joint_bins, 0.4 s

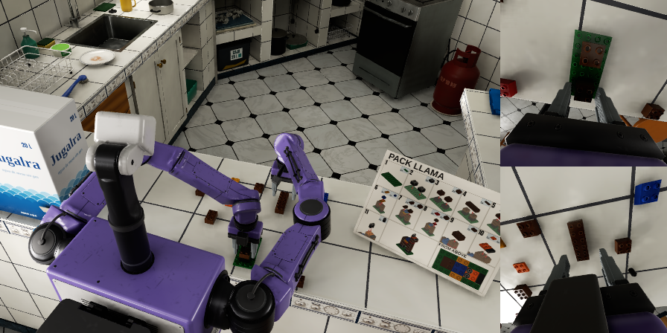R joints 93 18 81 49 -50 -104 59, 657 -160 71, 0 0 -100, 7 -100 0, 58. L joints 124 -12 55 90 114 65 65, 393 -114 46, 0 0 -100, 9 -100 0, 45. Torso joints 783. Base. Camera -381 -397 1084, 72 25 -65, 34 -94 2

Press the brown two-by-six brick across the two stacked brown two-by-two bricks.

121 110 128 97 126 131 114 158 141 147 132 135 130 143 111 123 128 128 128 128
